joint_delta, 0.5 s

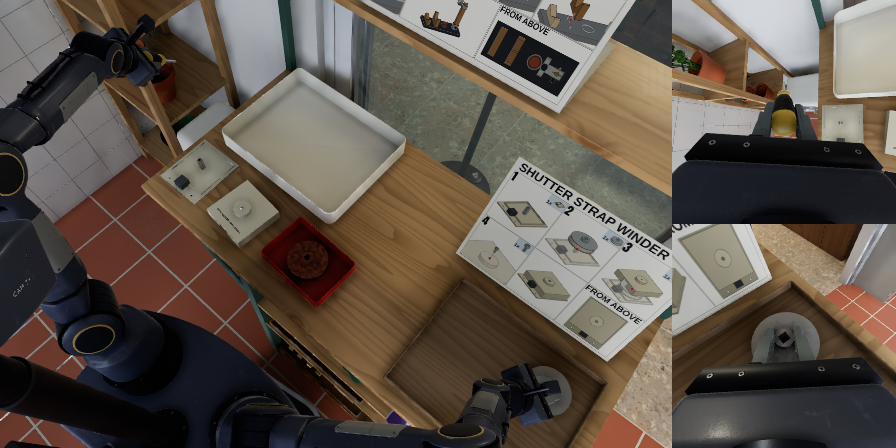R joints 58 40 14 99 13 -28 146, 472 -626 54, 59 -54 -60, -68 -73 0, 27. L joints -23 13 -45 86 -20 33 146, 561 459 367, 63 33 -71, -16 -83 -53, 28. Torso joints 572. Base. Camera 72 -339 1157, 40 25 -88, 53 -85 0

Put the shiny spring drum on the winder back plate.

R453388469528585572455473 L499500500501499499501472 B500500500
